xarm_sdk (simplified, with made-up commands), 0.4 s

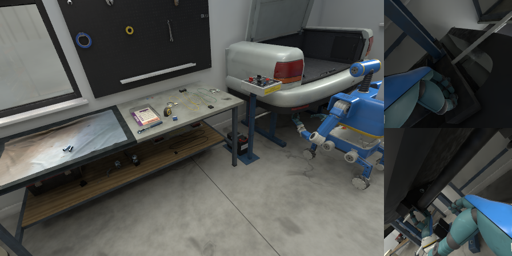R 346 47 98, 12 99 0, 99 -12 0, 96, tips 15 -12 123, 21 106 124, 4 106 125. L 451 245 189, 0 1 100, -100 9 0, 13, tips 16 -33 123, 24 -61 125, 6 -60 124. Base. Camera -696 2000 1262, 77 -37 -52, -48 -87 -10
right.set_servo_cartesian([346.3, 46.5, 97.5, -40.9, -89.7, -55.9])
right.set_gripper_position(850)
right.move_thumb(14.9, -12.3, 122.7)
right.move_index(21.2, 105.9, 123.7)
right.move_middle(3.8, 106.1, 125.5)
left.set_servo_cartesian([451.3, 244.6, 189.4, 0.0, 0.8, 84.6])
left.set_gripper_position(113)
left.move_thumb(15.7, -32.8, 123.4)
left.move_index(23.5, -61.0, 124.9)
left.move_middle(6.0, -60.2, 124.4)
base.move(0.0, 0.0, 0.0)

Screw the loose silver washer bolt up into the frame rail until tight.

right.move_index(21.2, 106.3, 124.8)
left.set_servo_cartesian([451.9, 245.8, 189.9, 0.6, 0.9, 88.0])
left.set_gripper_position(0)
left.move_thumb(16.9, -49.3, 117.9)
left.move_index(22.2, -53.2, 122.6)
left.move_middle(6.3, -54.0, 121.4)
base.move(-0.1, -0.1, 0.0)
